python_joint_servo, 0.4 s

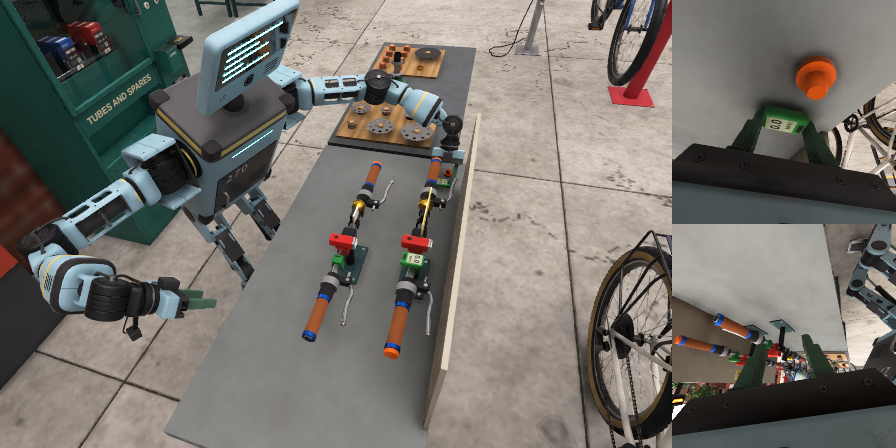R joints 130 93 -92 100 -47 80 92, 428 -432 228, 20 70 -69, -96 1 -27, 49. L joints 114 56 -110 51 -44 66 91, 598 483 19, 19 -47 -86, 93 36 1, 53. Torso joints 388. Base. Camera 1022 -613 987, -46 52 -72, 79 61 -6
right.servo_j([2.273, 1.616, -1.613, 1.745, -0.813, 1.397, 1.599])
right.gripper.move(0.049)
left.servo_j([1.997, 0.986, -1.924, 0.887, -0.764, 1.155, 1.586])
left.gripper.move(0.053)
torso.move(0.388)
base.move(0.000, 0.000, 0.000)

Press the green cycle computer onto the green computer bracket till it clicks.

right.servo_j([2.272, 1.617, -1.614, 1.745, -0.812, 1.396, 1.598])
left.servo_j([2.046, 0.995, -1.974, 0.902, -0.743, 1.162, 1.588])
left.gripper.move(0.043)
